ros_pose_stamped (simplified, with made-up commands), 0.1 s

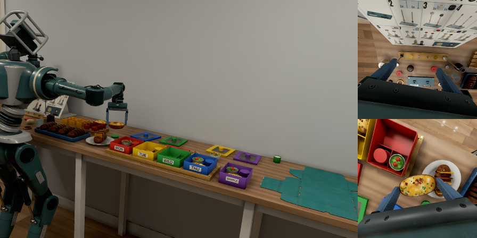R 297 -493 127, -16 -11 -98, -58 81 0, 94. L 498 421 279, 0 0 -100, -18 -98 0, 102. Base. Camera -1137 -1496 585, 90 38 -23, 41 -91 10
right_pose: {position: {x: 0.2973, y: -0.4928, z: 0.1268}, orientation: {x: 0.304, y: -0.948, z: 0.029, w: 0.095}}
right_gripper: {position: 0.0942}
left_pose: {position: {x: 0.4982, y: 0.4211, z: 0.2790}, orientation: {x: 0.996, y: -0.089, z: 0.002, w: 0.001}}
left_gripper: {position: 0.1020}
base: {forward: 0.0000, left: 0.0000, turn_left: 0.000}

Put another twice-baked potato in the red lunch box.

right_pose: {position: {x: 0.2533, y: -0.5455, z: 0.1211}, orientation: {x: 0.163, y: -0.981, z: 0.014, w: 0.101}}
right_gripper: {position: 0.0920}
left_pose: {position: {x: 0.4980, y: 0.4214, z: 0.2790}, orientation: {x: 0.996, y: -0.089, z: 0.003, w: 0.000}}
